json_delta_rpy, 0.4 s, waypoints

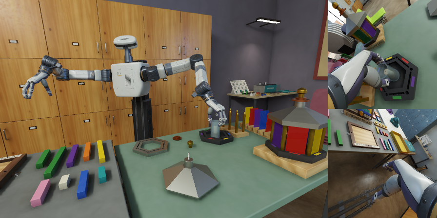R 601 -270 283, 0 0 -100, 100 0 0, 96, tips 15 -12 123, 21 106 124, 4 106 125, -13 107 122, -28 104 102. L 283 706 91, 0 2 -100, -51 -86 -2, 45, tips 15 -14 124, 24 -74 125, 6 -74 126, -10 -43 56, -22 -41 51. Base. Camera 1184 739 368, -91 -36 -21, -36 93 -4

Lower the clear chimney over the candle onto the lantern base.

{"right": {"position": {"x": 0.0, "y": -0.1, "z": 0.0}}, "left": {"position": {"x": 0.2, "y": -0.1, "z": 0.1}, "grip": 0.49, "thumb": {"thumb_x": 0.2, "thumb_y": 2.2, "thumb_z": 0.0}, "index": {"index_x": -0.1, "index_y": -2.2, "index_z": 0.1}, "middle": {"middle_x": 0.0, "middle_y": -2.1, "middle_z": 0.0}, "ring": {"ring_x": -0.1, "ring_y": -0.2, "ring_z": -0.2}, "little": {"little_x": 0.7, "little_y": 0.0, "little_z": 0.8}}}
